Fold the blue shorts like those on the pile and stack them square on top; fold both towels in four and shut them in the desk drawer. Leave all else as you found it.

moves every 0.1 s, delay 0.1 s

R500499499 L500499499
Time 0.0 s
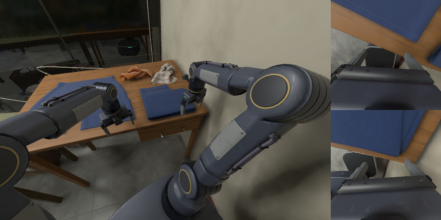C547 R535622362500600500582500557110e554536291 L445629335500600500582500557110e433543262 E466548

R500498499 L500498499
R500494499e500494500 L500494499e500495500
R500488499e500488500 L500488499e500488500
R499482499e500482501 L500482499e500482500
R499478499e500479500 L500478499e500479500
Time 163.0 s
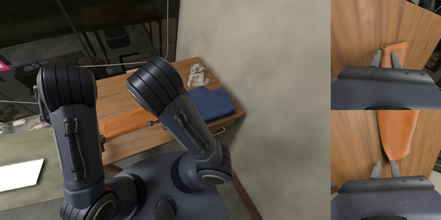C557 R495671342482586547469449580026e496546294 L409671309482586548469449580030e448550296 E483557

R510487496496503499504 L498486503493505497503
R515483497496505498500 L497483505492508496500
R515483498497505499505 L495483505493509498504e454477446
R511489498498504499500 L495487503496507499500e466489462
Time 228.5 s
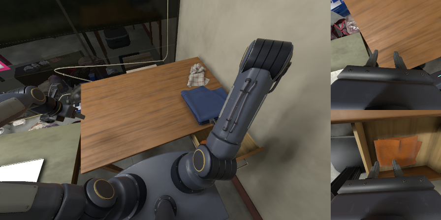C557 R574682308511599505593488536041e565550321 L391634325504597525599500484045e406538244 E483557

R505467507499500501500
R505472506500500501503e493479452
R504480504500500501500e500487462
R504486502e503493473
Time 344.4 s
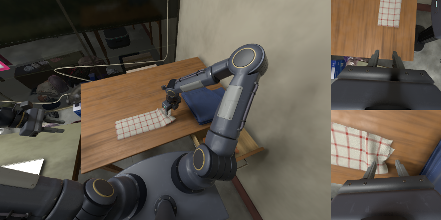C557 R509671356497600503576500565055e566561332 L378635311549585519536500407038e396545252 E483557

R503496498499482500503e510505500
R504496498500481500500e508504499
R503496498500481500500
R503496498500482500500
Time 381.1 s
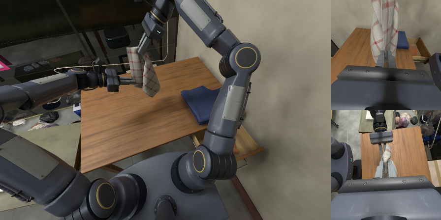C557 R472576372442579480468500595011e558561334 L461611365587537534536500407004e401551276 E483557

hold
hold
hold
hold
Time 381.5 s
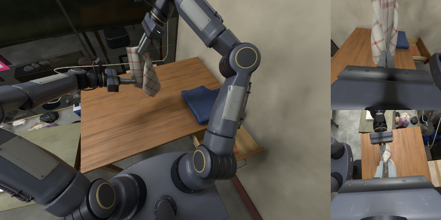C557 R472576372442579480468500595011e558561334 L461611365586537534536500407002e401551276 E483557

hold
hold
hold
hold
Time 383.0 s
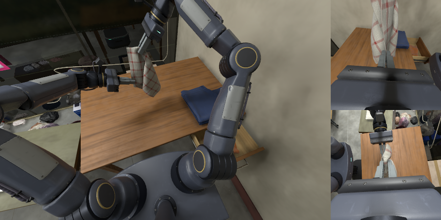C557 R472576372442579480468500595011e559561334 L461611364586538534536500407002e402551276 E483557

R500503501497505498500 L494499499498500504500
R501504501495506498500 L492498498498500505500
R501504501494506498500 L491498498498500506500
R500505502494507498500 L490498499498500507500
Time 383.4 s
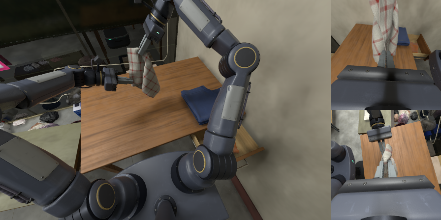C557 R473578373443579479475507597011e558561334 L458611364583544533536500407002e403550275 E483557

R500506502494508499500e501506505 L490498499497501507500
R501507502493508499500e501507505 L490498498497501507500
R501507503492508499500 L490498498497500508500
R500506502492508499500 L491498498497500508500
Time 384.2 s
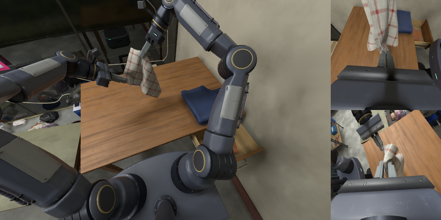C557 R472583376440576476498529596011e559564336 L450610364572564527536500407002e408545273 E483557

R499507501492507502500 L493498499497500508500
R499507502492507502500 L493498499497500508500
R499507502492507503500 L493498499497500508500
R499507502491507504500 L493498499497500509500
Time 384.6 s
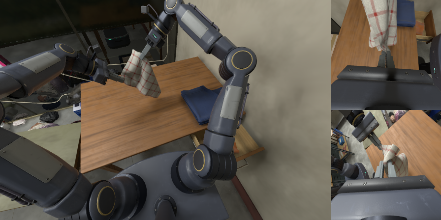C557 R472587377436572473507540591011e560567337 L446609364564573524536500407002e411544274 E483557

R500508502491507504500 L493498499497500509500
R499508502491507504500 L493498499497500508500
R499508502492507504500 L494498499497500508500
R499507502492507505500 L494498499497500508500
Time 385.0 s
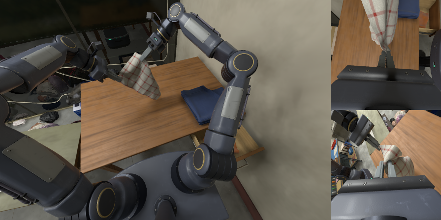C557 R471591378429564471513553584011e564570338 L443608364554581521536500407002e414543275 E483557

R499507501492507505500 L495497500497500508500
R499508502493507505500 L495498500497500509500
R499509502493506506500 L495498500497500509500
R499509502493506507500 L495497500497500508500
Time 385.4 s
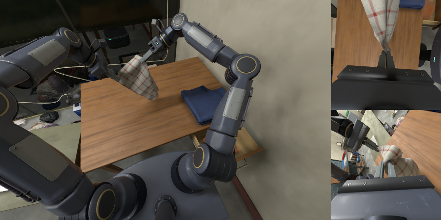C557 R471594380421555472517563576011e569573339 L441608364543589517536500407002e417543276 E483557

R498509502493507507500 L494497500497500508500
R498508501494507507500 L495497500497500508500
R498508501494506508500 L495497500497500508500
R498509502494506508500 L496497500497501508500
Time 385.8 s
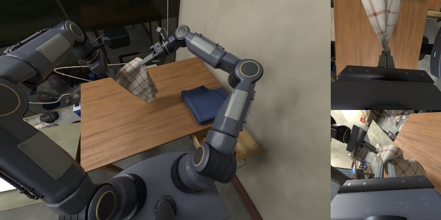C557 R470598381413543475517572567011e574578339 L439606365532594512536500407002e420543279 E483557

R498510502494506508500 L496497500497500508500
R498509501495506508500e512520502 L496497500497500508500
R497508501496505508500e511522502 L497497500497500508500
R498508501496505507500 L497498500497500508500
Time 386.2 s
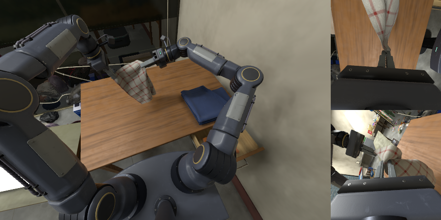C557 R469603382407530480513580559011e580586339 L437606365521597508536500407002e424543282 E483557

R498509501496505507500 L498498500498500507500
R498509500496505508500 L499498500498500507500
R498509500496505508500 L500498500497500508500
R498510501497505507500 L500499501497500508500
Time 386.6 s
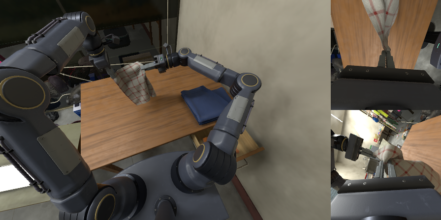C557 R468607383403518486508584553011e584595340 L436605366510599504536500407002e428544284 E483557

R498511500497504508500 L500498501497500508500
R498510500497504508500 L500499501497500507500
R498510500497505508500 L500498500498500507500
R498510500497504508500 L500499500498500507500
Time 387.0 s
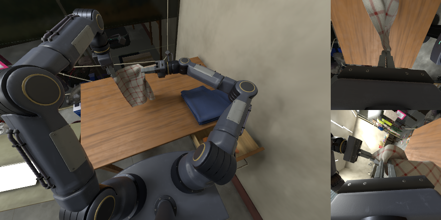C557 R467612383401506492502587549011e587605340 L436605367499600499536500407002e432545288 E483557

R498509499497503507500 L500498500498500506500
R498508500498503506500 L500499500498500505500
R498506500499503505500 L500499500498500505500
R499504499499502503500
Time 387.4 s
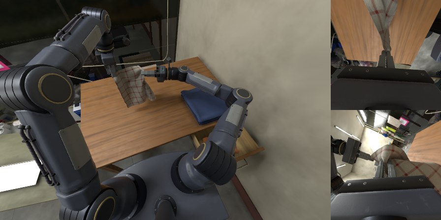C557 R466616384400496497495589545011e588616339 L436604367490599496536500407002e436547291 E483557

R499503499499501502500 L500500499499501502500
hold
hold
hold
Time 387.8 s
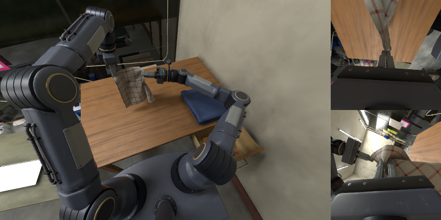C557 R466617384400493498493589544011e588621339 L437604368487599495536500407002e438548292 E483557

hold
hold
R499499498 L499499498
R498499498
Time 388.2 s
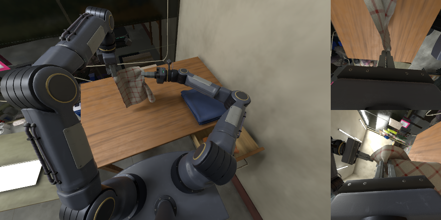C557 R466617384400493498493589544011e588621339 L437604368487599495536500407002e438548292 E483557

L499499498
hold
hold
hold
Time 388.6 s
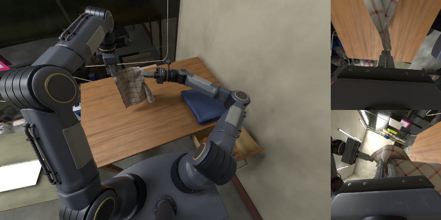C557 R466617384400493498493589544011e588621339 L437604367487599495536500407002e438547292 E483557

hold
hold
hold
hold
hold
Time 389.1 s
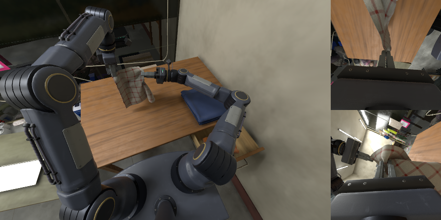C557 R466617384400493498493589544011e588621339 L437604367487599495536500407002e438547292 E483557

hold
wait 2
R500499499500501500511
hold
hold
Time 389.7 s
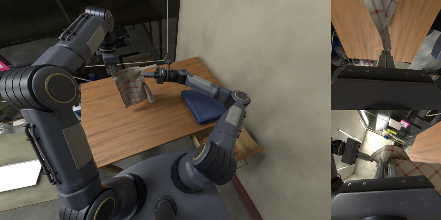C557 R466617384400493499494589544015e588621339 L437604367487599495536500407002e438547292 E483557

hold
R499499499500499500523
hold
hold
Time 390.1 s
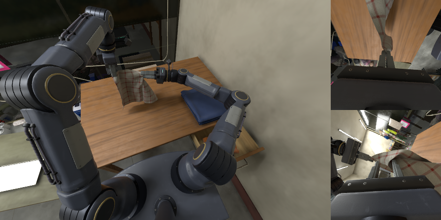C557 R466617384400493498493589544043e588621339 L437604367487599495536500407002e438547292 E483557

hold
hold
R504500498501500499500
R509500499501500498503
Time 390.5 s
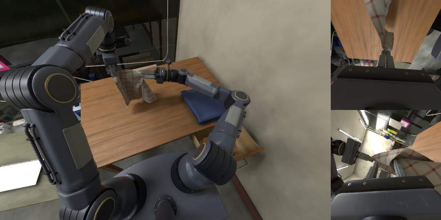C557 R466617384400493498493589544045e588621339 L437604367487599495536500407002e438547292 E483557

R516499500501499497500 L499498498
R521499500501498496504 L498496497500501502500
R525500500502498495500 L496493497500503503500
R526500499502497494504 L496491497499504504500
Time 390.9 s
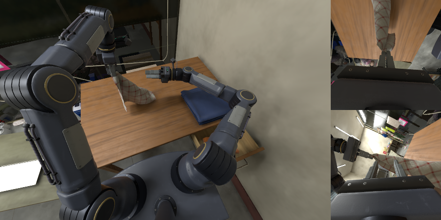C557 R474617385400498497497589546049e592617337 L436603367485599495534500406002e438547292 E483557

R523500498502497494500 L495488496499506506500
R518499497503497494500 L494487496499507507500
R513500496504496493500 L494485495499507508500
R510500496504496492504 L493484495499507508500
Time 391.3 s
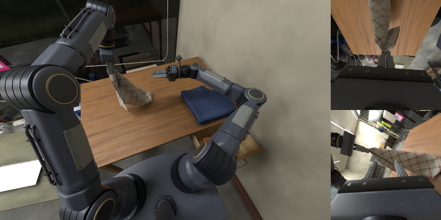C557 R483618384401508492503587549050e596610333 L434598366476597495526501403002e439546291 E483557

R507501495505496492500 L493483496499508508500
R507502495507495491500 L493483496499508508500
R507503495508495490500 L495484496500507508500
R506502495509495490503 L495485496500507507500
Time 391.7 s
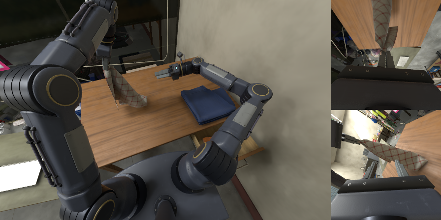C557 R487619383403521487510581557054e596602332 L431591365464593497515502401002e442545289 E483557

R505503494511494490500 L495485496500507506500
R505504495511495491500e497489500 L496486496500507506500
R505504495511496492500 L497486496501507506500
R505504494512495492503 L497485497501507506500
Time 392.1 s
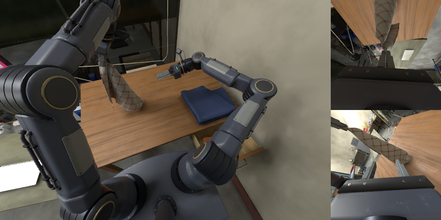C557 R490621381408537484516570570057e595595332 L430585364455589501504503400002e444543286 E483557

R504503494513495493500 L496484496501507506500
R503504495512496494500 L496484496501507507500
R503504494512497495500 L497483496501507507500
R502504493511497496500 L497483496501507507500
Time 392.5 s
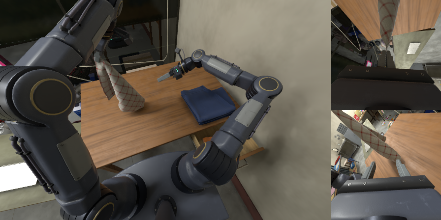C557 R492623379413548486517554583060e595590330 L429579363447584508493504400002e444540282 E483557

R501503494510498497500 L497483496501508506500
R500503493510498497500 L497483496501508506500
R500504492511498497500 L497483496502508506500
R499504492511498497500 L497484496502507507500
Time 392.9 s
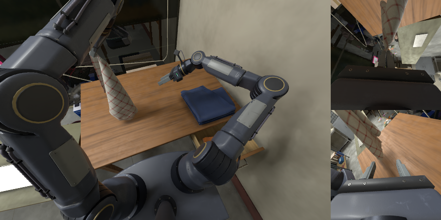C557 R492625377416554492516539591060e597587327 L428571362440579515481505402002e445537278 E483557

R498504492511498498500 L497484496502507506500
R498504491511498499500 L498484496502507506500
R498505491511499499500 L497485496502507505500
R497505491510499500500 L497486496502506505500
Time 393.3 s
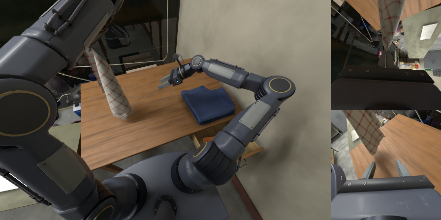C557 R492627374418557499514523596060e599585324 L427565361435572524470505405002e444535272 E483557

R496505491510499501500 L498487497502506504500
R497505491509499501500 L498488497502506504500
R497504492508499501500 L498489497502505504500
R497503493507499501500 L499490497502504503500
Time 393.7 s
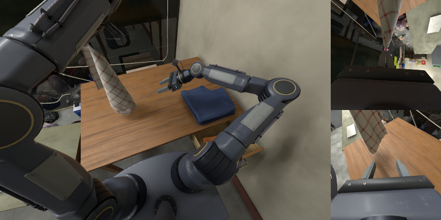C557 R491629370417556505513510599060e602585322 L426560360433567532462506408002e442533268 E483557

R497502493506500501500 L498491497501503502500
R497502494505500501500 L498494497501503502500
R498501496504500501500 L499496498
R498501497 L499496498501501501500
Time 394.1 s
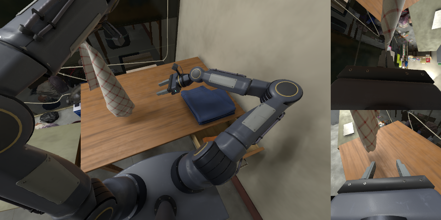C557 R490631368416554510512501599060e603585320 L426557359433565536457506410002e441532265 E483557

hold
hold
hold
hold
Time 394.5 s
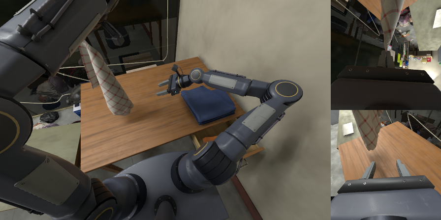C557 R489631368416553510512500599060e603586320 L426556359432564537457506410002e441532264 E483557

hold
hold
hold
hold
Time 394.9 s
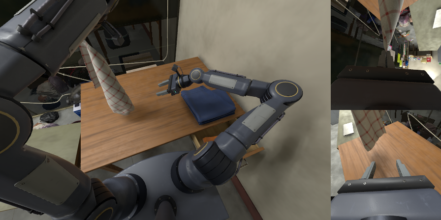C557 R489631368416553510512500599060e603586320 L426556359432564536457506410002e441532264 E483557

hold
hold
hold
hold
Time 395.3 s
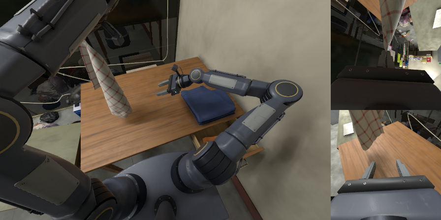C557 R489631368416553510512500599060e603586320 L426556359432564536457506410002e441532264 E483557

hold
hold
hold
hold
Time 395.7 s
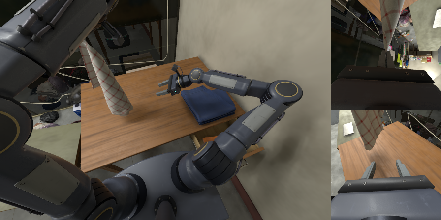C557 R489631368416553510512500599060e603586320 L426556359432564536457506410002e441532264 E483557

hold
hold
hold
hold
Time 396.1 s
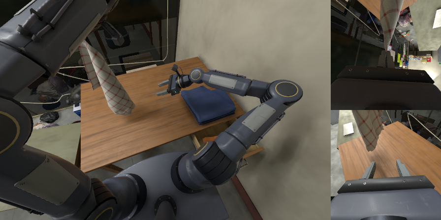C557 R489631368416553510512501599060e603586320 L426556359432564536457506410002e441532264 E483557

hold
hold
hold
hold
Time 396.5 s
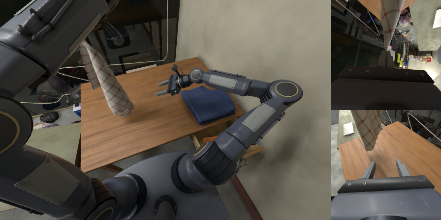C557 R489631368416553510512501599060e603586320 L426556359432564536457506410002e441532264 E483557

hold
hold
hold
hold
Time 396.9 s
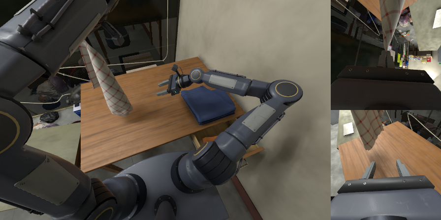C557 R489631368416553510512501599060e603586320 L426556359432564536457506410002e441532264 E483557

hold
hold
hold
hold
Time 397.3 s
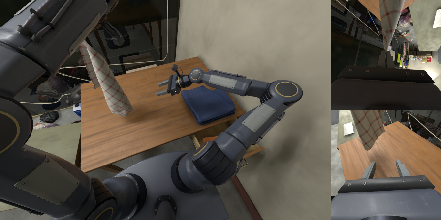C557 R489631368416553510512501599060e603586320 L426556359432564536457506410002e441532264 E483557

hold
hold
hold
hold
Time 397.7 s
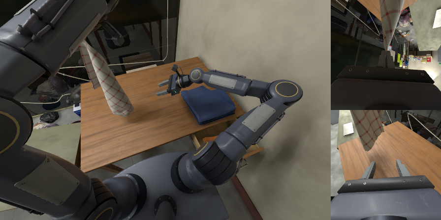C557 R489631368416553510512501599060e603586320 L426556359432564536457506410002e441532264 E483557

hold
hold
hold
hold
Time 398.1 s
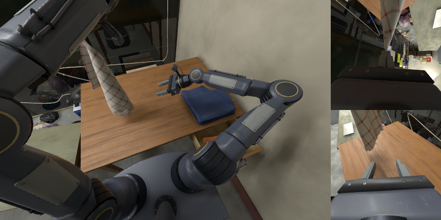C557 R489631368416553510512501599060e603586320 L426556359432564536457506410002e441532264 E483557

hold
hold
hold
hold
R500499499501499500500 L500500499500501500500
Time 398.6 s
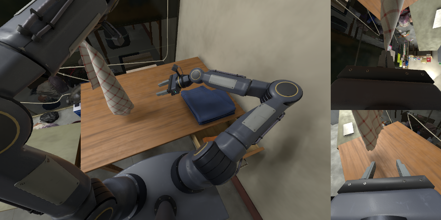C557 R489631368416553510512501599060e603586320 L426556359432564536457506410002e441532264 E483557

L500500499500502500500
R499499499500499500500 L501499498500503500500
R499499500500498500500 L502499497500504500500
R499499501500497501500 L503499497500505500500
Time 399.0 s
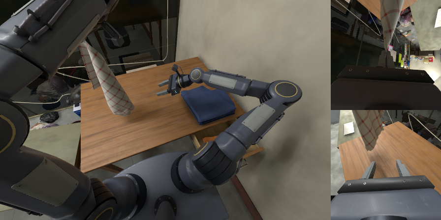C557 R489631368416553509511500599060e603586320 L426556359433564538454506411002e441532264 E483557

R499499501500496501500 L504499497500506500500
R499499501500496500500 L505499497500507500500
R500499501500496500500 L505500497500508500500
R500499501500495500500 L506499497500509499500
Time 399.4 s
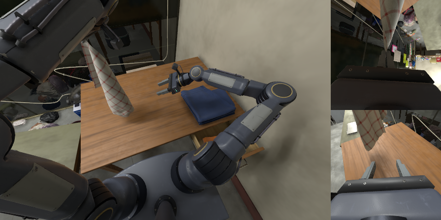C557 R489631369415553504505500600060e603590322 L428556359437564544446505416002e439531260 E483557

R499498502500494500500 L507499497500510499500
R499498502500494500500 L507499496500511500500
R499499502500493500500 L507500496500511500500
R499499502500493500500 L507499496500512500500
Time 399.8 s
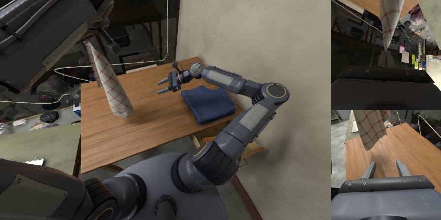C557 R489631370415552496496500600060e602594325 L432556358445564553434505425002e435530255 E483557

R499499503500493501500e495514509 L508499497500512500500
R499499503501493501500 L508499496500513500500
R500499503500493500500 L509500496500513499500
R499498503500493500500 L509500495500513499500
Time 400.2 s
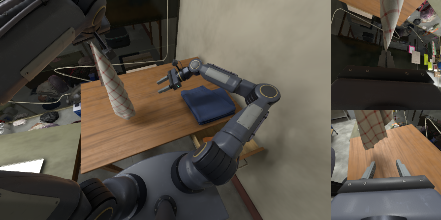C557 R489631372415552487485500599060e600599329 L435556357456564563421505439002e431530250 E483557

R499499503500492500497 L508499496500513500500
R500499503500492500497 L508499496501514500500
R500499503500493500500 L509500496500513500500
R499499503500493501500 L510499496500513500500
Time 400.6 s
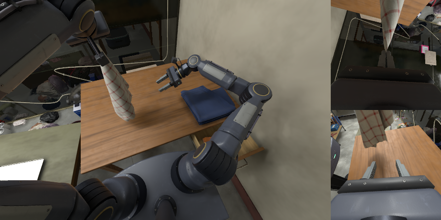C557 R489630374417551478474500597057e596601333 L439556356469564570411506456002e427530244 E483557

R499499503500493501500 L509499496500513500500
R499499503500493500500 L508499496500513499500
R500499503500493500500 L508499496500513499500
R499498503500493500500 L508499497500512500500
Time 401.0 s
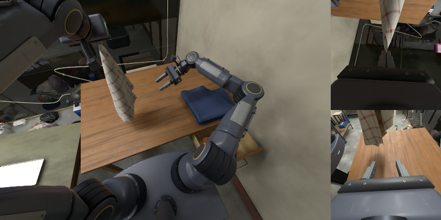C557 R489630376420551469464500593057e591604337 L444556355483564575404506474002e424531240 E483557

R500499503500493500500 L508499497500511500500
R499499502500494500500 L508500496500511500500
R499499502500494500500 L507500496501510500500
R500499501500495500500 L506499496501509500500
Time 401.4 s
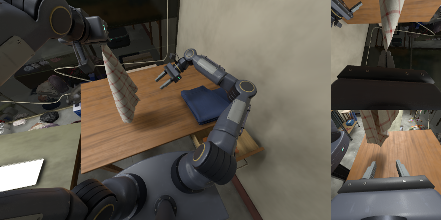C557 R489630377423550461455500589057e586605341 L447556354496564576401505490002e422531237 E483557

R500499501500495500500 L506498497500509500500
R500499501500496500500 L506499498500508500500
R499499501500496500500 L504500498500506500500
R500499501 L504500497500506500500
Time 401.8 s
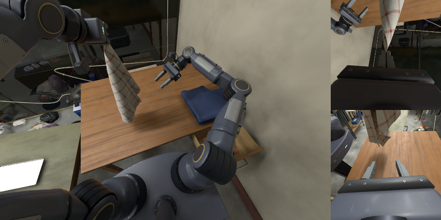C557 R489630378426550455448501586057e582606343 L450556354505564577400505502002e421531236 E483557

R500499501500498500500 L503499497500505500500
R500499500500498500500 L502499498500503500500
hold
L500499498500501500500
